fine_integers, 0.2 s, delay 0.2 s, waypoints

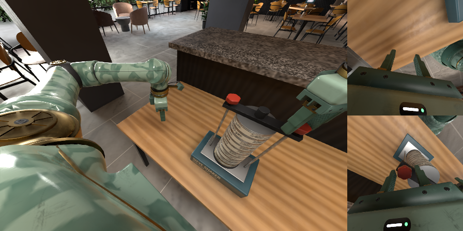R 467 -69 361, 0 0 -100, -76 65 0, 50. L 408 328 174, 1 -1 -100, -69 -73 0, 50. Base. Camera 158 51 575, 51 43 -74, 64 -77 0
46651,-6942,36125,13192,-28474,10,4991,40829,32797,17409,29161,-11588,117,4982,0,0,0

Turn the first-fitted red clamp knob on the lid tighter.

46732,-6947,37057,13186,-28540,39,4992,40837,32798,17401,29143,-11639,116,4982,3,-45,11
